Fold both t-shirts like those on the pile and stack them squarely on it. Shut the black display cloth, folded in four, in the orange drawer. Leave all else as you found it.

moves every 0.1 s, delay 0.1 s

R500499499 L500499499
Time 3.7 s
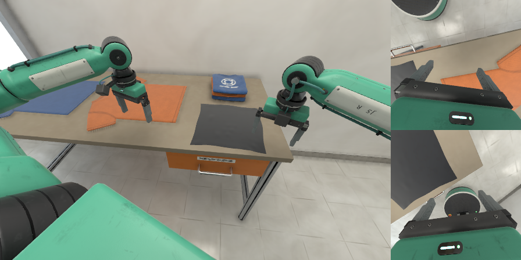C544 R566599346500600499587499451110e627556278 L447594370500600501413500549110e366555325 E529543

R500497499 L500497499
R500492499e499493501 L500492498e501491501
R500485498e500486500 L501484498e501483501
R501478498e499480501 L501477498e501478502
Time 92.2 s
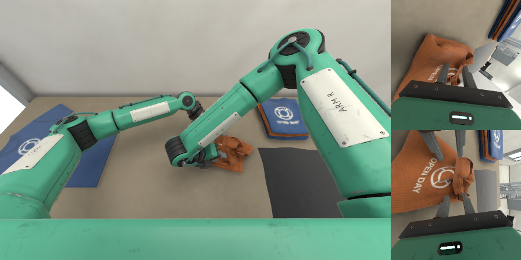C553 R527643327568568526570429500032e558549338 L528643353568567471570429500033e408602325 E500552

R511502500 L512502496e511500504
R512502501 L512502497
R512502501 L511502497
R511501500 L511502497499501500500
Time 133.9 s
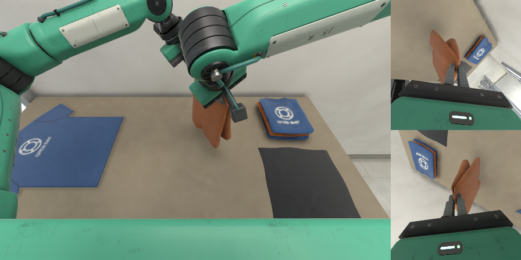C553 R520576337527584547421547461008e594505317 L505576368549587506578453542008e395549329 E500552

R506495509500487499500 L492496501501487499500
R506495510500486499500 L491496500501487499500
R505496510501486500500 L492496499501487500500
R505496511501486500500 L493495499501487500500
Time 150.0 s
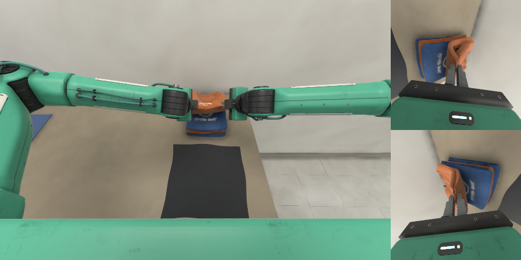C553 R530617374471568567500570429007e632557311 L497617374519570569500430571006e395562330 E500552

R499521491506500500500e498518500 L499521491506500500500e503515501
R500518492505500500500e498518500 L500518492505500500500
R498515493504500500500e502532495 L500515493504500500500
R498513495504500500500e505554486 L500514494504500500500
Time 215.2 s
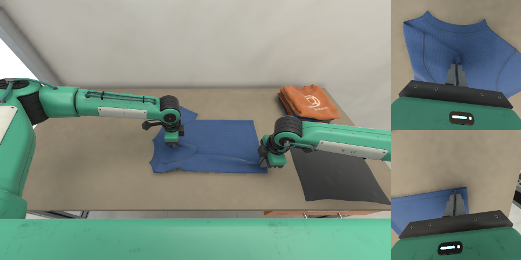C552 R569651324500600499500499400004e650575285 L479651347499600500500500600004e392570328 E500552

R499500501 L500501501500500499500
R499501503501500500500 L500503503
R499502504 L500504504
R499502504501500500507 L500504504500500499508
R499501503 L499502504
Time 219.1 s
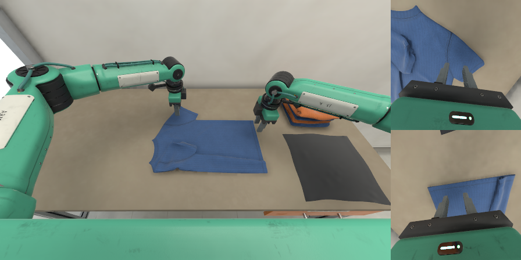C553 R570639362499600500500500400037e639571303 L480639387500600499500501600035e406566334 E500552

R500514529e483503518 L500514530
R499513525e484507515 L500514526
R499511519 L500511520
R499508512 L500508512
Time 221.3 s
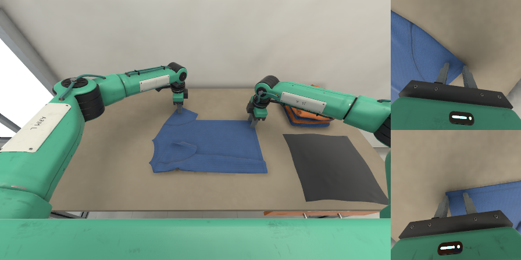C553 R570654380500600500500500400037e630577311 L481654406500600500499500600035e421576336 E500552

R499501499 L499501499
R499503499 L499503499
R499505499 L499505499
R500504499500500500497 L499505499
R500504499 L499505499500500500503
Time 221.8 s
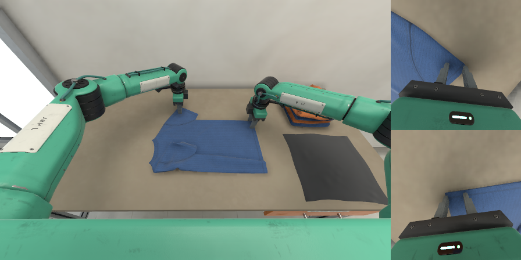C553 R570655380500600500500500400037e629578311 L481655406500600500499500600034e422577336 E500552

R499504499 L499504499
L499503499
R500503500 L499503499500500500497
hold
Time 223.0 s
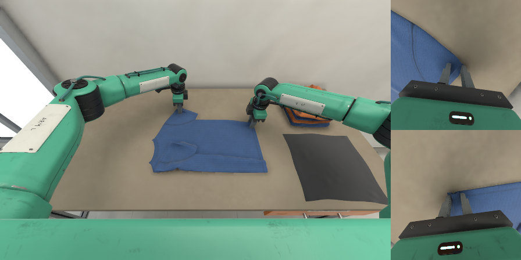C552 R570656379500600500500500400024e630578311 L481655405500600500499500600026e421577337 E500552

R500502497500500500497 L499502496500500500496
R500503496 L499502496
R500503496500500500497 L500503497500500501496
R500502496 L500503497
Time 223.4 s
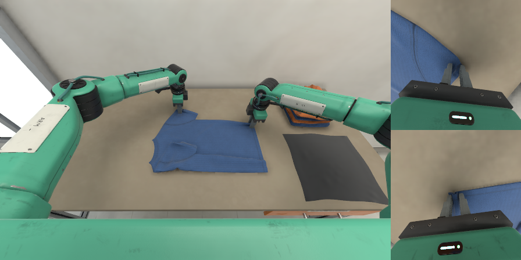C552 R570656379500600500500500400018e630578311 L481655405500600500500500600019e420577336 E500552

R500502497500500500497 L500502497499500500497
R499503497 L499502496
R499503496500500500494 L499503496500500500494
R500502494500500500494 L499503495500500500494
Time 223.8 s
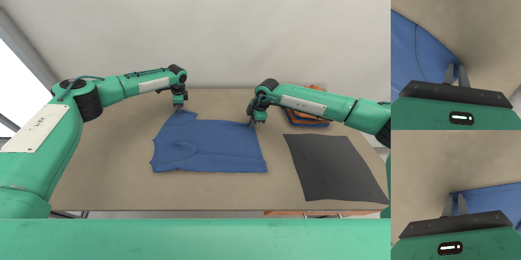C552 R570656378500600500500500400012e630578310 L481655404500600500499500600013e420577336 E500552

R500503494 L499502494
R500503495 L499503495500500500495
hold
hold
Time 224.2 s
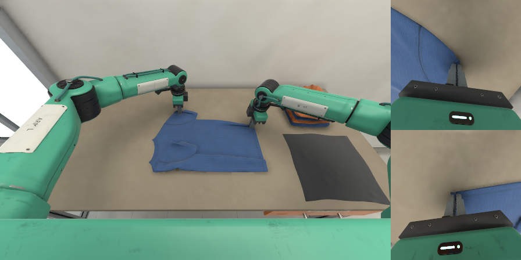C552 R570656376500600501500501400005e631578310 L481655402500600500499500600003e418577336 E500552

L499502498
hold
L499503498
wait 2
R500501498 L499500498
R500500498500501500500 L499497497
R500499498501501500500 L499494497501501500500
R500497497502500500500 L499491496502501500500
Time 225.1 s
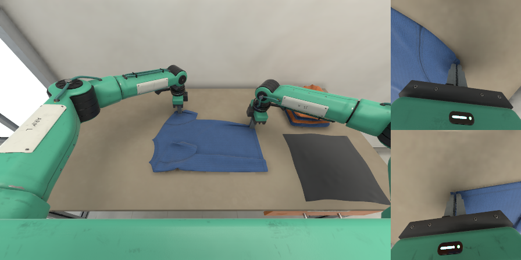C553 R570656376500600501500501400005e631578309 L481655402500600500499500600003e418577336 E500552

R500496497502500500500 L499488495502500500500
R499494497502500500500 L500487494502500500500
R499493497503500500500 L499485493503500500500
R499492497504500500500 L499483492504500500500
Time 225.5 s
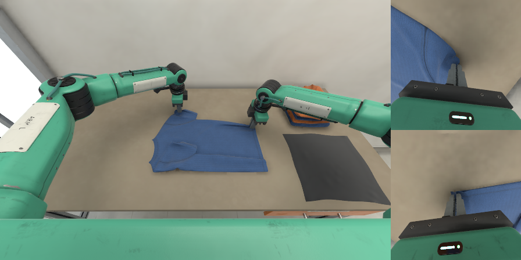C553 R570654375500600503500503400004e633577308 L481651400500600503500497600003e414574335 E500552

R499492496504500500500 L499480490504500500500
R500492496505500500500 L499479488505500500500
R500493496506500500500 L499479485506500500500e485485497
R500492496507500500500 L499478483507500500500
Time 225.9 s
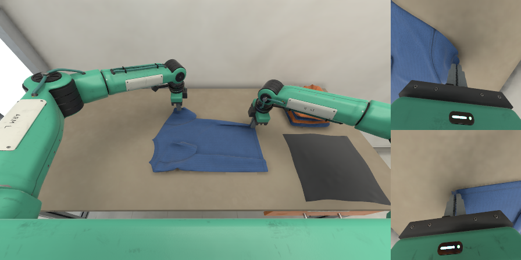C553 R570652374500600508500508400004e635576306 L481644397500600508500492600003e409570334 E500552

R499492495507500500500 L500478482507500500500
R499493494508500500500 L500479480507500500500
R500495494508500500500 L499482479507500500500
R500495493507500500500 L499485478507500500500
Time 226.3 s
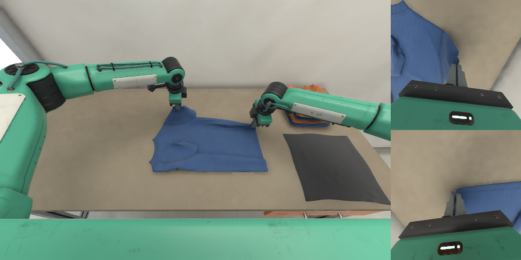C553 R570649372500598519500519402004e639575302 L481634390500598520500480598003e401563332 E500552

R500496493508500500500 L499488478508500500500
R499496493509500500500 L499489477508500500500
R499497492509500500500 L499491475509500500500
R499497492509500500500 L499492474509500500500
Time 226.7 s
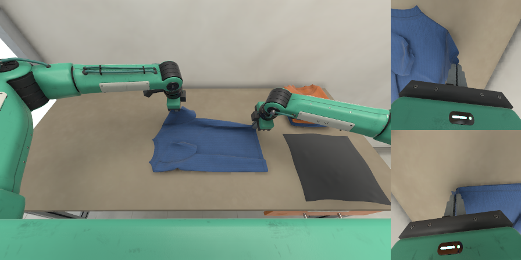C553 R571647370500595531500531405004e642575297 L481629381500595531500469595003e395560330 E500552

R499497491509500500500 L500494473509500500500e492496496
R500497492509500500500 L500496474508500500500
R500499492508500500500 L499500474507500500500
R500500492506500500500e504500493 L499503474506500500500
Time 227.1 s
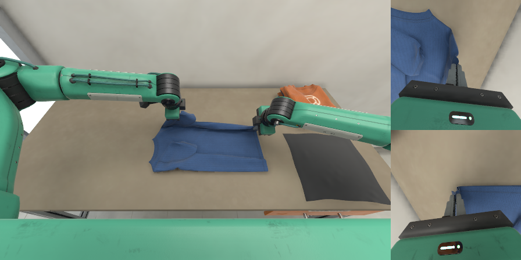C552 R570646367500590543500543410004e645576293 L481626370500590543500457590003e391558328 E500552

R499500491506500500500e503500494 L499507474506500500500
R499501491506500500500 L499508474507500501500
R500503491506500500500 L500510474506500500500
R500502492506500500500 L500511476506500500500
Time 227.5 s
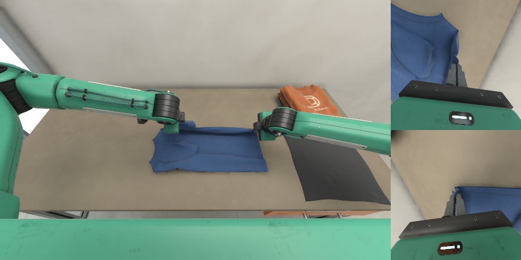C552 R570647364500586551500551414004e648577289 L480629360500586551500449586003e390561327 E500552

R499502493506500500500 L499513478506500500500
R499502493505500500500 L499514479505500500500
R499502494504500500500 L500515481504500500500
R499503495503500500500 L500516483503500500500e508513502
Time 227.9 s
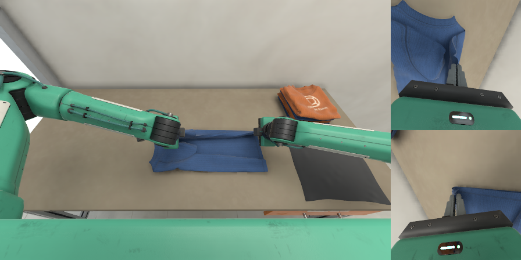C552 R570648361500582558500558418004e649579286 L480634350500581558500442581003e391566328 E500552

R499504495503500500500 L499516485503500501500e505512502
R500503496503500500500 L499515487502500500500e504511501
R500503496503500500500 L499514489502500500500
R499503497 L499512491502500500500
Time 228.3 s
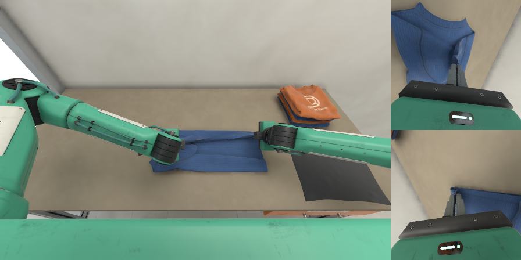C552 R570650359500579561500561421004e649580285 L480641344500579561500439579003e393572328 E500552

R499502497501500500500 L500510493502500500500
R499501498501500500500 L500508495
R500501498 L499507496501500500500
R500501498501500500500 L499506496
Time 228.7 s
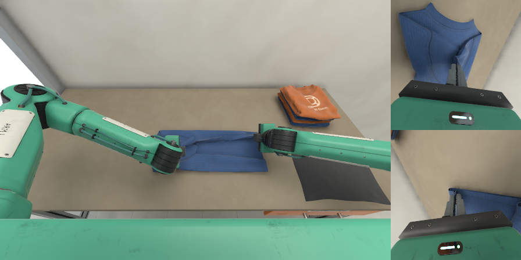C552 R570651359500578563500563422004e649581284 L481646341500578563500437578003e395576329 E500552

L499503497501500500500
R499500499
hold
hold
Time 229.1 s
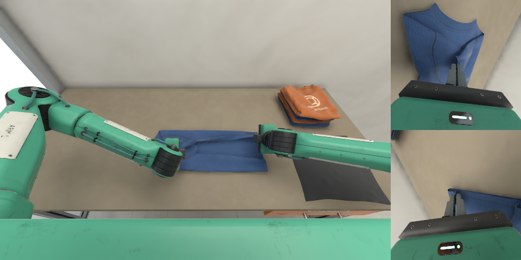C552 R570652358500577564499564423004e650581284 L480648341500577564500436577003e395577328 E500552

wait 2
R499499498 L499501497
R499499496501500499500 L499502494
R499499495 L499502492
R499499494 L500502491
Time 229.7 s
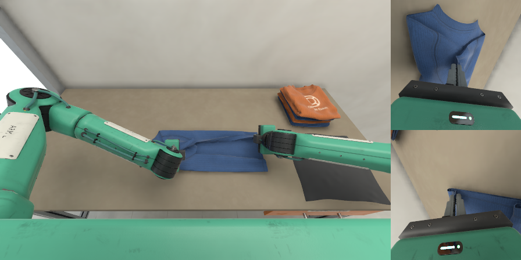C552 R570652358500577564500564423004e650582284 L480648339500577564500436577003e395578328 E500552

R499499495 L500503491
R500500495 L499502492
L499501495
hold
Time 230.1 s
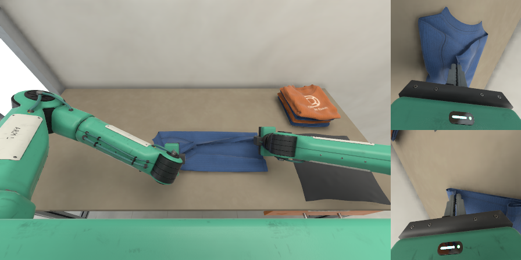C552 R570652356500577564500564423004e650582283 L480649336500577564500436577003e396580328 E500552

hold
hold
R499497501501500500506 L499497501500501499510
R499495502501500500513 L499496502501500499514
R499495502 L499495502501500500500
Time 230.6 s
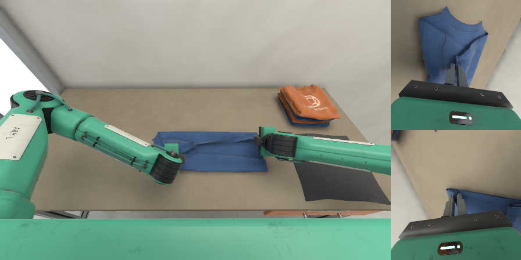C552 R570652356500576564500564424008e650582283 L480649336500577564500436577006e396580328 E500552

R499495502500500500506 L500496502500500500507
R499496502 L500496503
R499496502500500499507 L499496503500500500507
R499496502 L499497502
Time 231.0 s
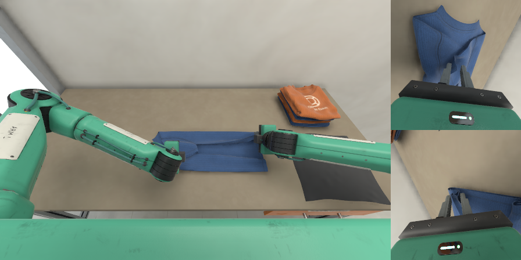C552 R570650357500576565500565424030e650581283 L481648338500577564500436577030e395579328 E500552

R499496502 L499497501
R500497500
R500497497 L499497498
R499496494 L499496495
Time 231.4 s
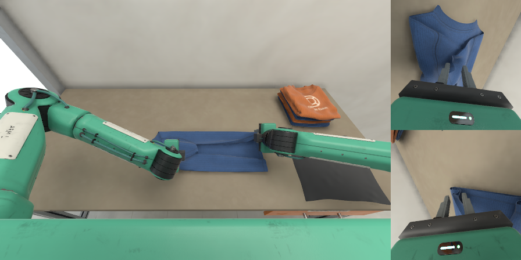C552 R570649358501576565500565424031e650581284 L480647339500577564500436577031e395578328 E500552

R499495493 L499495493
R500494493 L500494493e502496502
R500493495 L500493494
R499492497 L500492496
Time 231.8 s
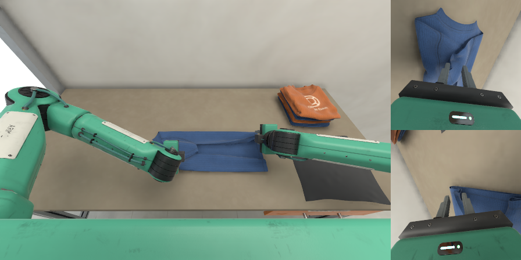C552 R570647356501576565500565424030e651580282 L481645336500577564500436577031e395577328 E500552

R499492498 L499493498
R499492499 L499492500
R499491499 L499492500
R499491499 L499491499
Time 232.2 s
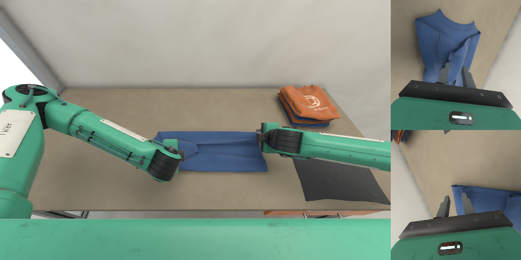C552 R570644355501576565500565424030e651579282 L481642336500577564500436577031e395576329 E500552

R499491499 L499491499
R499491499e500493503 L499491499
R499491499e500493503 L500491499
R500492499e500496501 L500493499
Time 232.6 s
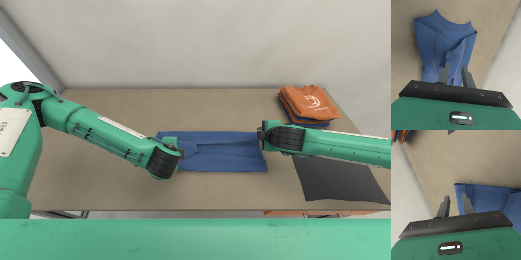C552 R570641355501576565500565424030e651578282 L480638336500577564500436577031e395574329 E500552

R500495499 L500495499
hold
R499498499
hold
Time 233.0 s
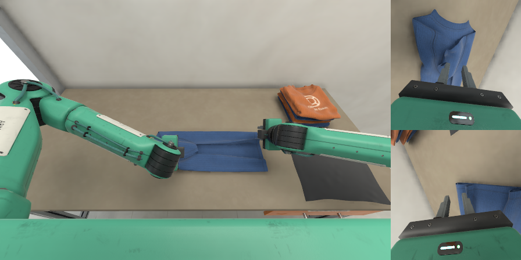C552 R570639355501576565500565424030e652576282 L481637336500577564500436577031e395572329 E500552

hold
R499499500499500500500 L499499500
R499499500497500500503 L499498500499501501500
R499500501495500500500 L500498501499502501500
R499500501494500500503 L501498501499502501500
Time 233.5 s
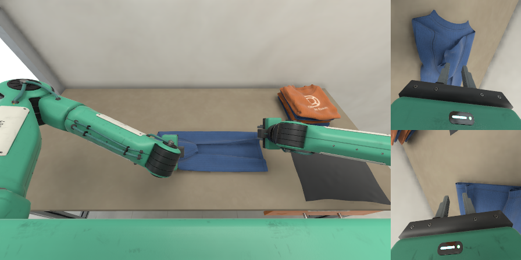C552 R570639356501578562500562422034e651576282 L481636336500577563501437577031e395572329 E500552

R499501501492500500500 L501497501498502501500
R498502501490500500505 L501496502497503501500
R498503502489501500500 L502496503497503502500
R499503501487501500504 L503496503497504502500
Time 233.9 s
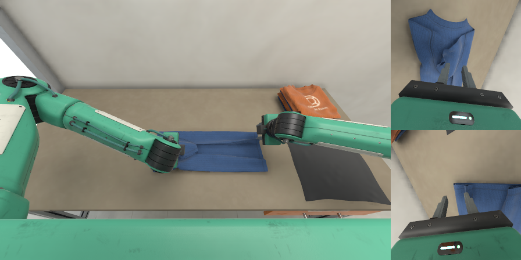C552 R570640357500585552500552415042e650575285 L481635337501579561505439579031e394570329 E500552

R499503501486500500500 L504496504497505503500
R499504500485499500505 L504496505496505503500
R499505499485500500500 L505495505496505503500
R499504499486500500500 L505495504496505503503e504488502
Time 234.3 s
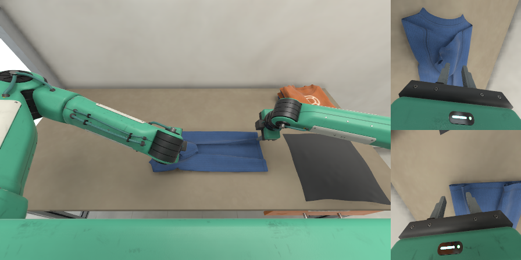C552 R570643357500594533500533406051e648574290 L483634340501582557513444582031e395567330 E500552

R499506498488500500500 L506496504495505503500
R499508498490500500500 L507496505495505503500
R499511497490500500500 L507497505496505503500
R499511498490500500500 L507496505496505503500
